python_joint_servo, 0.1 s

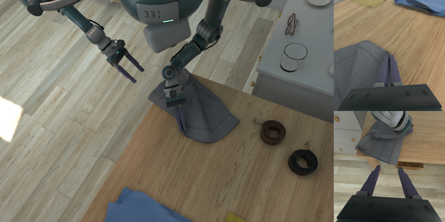R joints -61 65 -14 134 -147 18 -23, 99 -141 853, 27 58 -77, 91 -43 -1, 52. L joints -7 -5 -47 74 -63 -61 -91, 305 53 770, 74 23 -64, 29 -96 -1, 5. Torso joints 623. Camera 749 123 1744, -47 -12 -88, -6 99 -11
right.servo_j([-1.063, 1.134, -0.248, 2.335, -2.571, 0.313, -0.398])
right.gripper.move(0.052)
left.servo_j([-0.128, -0.088, -0.820, 1.284, -1.101, -1.064, -1.593])
left.gripper.move(0.005)
torso.move(0.623)

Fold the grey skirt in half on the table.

right.servo_j([-1.062, 1.134, -0.248, 2.335, -2.571, 0.314, -0.398])
left.servo_j([-0.229, 0.106, -0.806, 1.668, -0.929, -1.046, -1.862])
left.gripper.move(0.007)
